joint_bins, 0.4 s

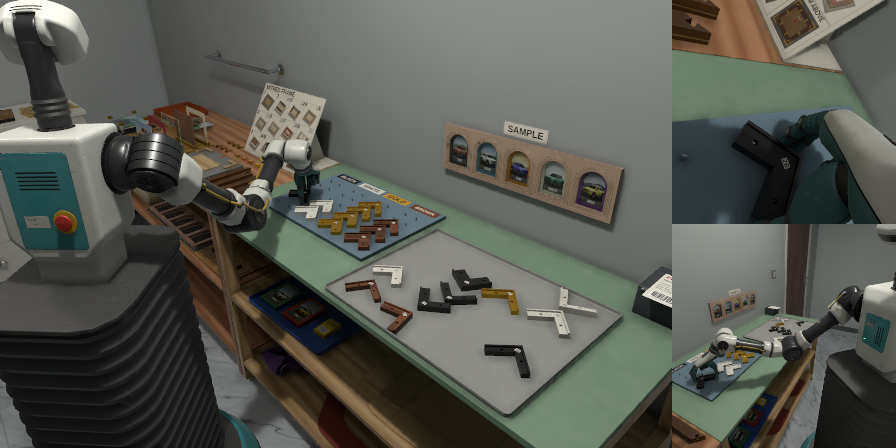R joints 44 15 68 17 -69 -5, 661 -354 27, 3 2 -100, 100 -1 3, 75, tips 16 2 124, 23 92 125, 6 92 125, -10 43 56, -22 42 51. Torso joints 267. Base. Camera -883 -671 754, 87 12 -47, 11 -99 -6

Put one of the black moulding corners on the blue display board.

132 129 138 128 115 131 227 127 126 128 128 129 128 128 129 128 128 127 134 128 127 131 128 128 128 128
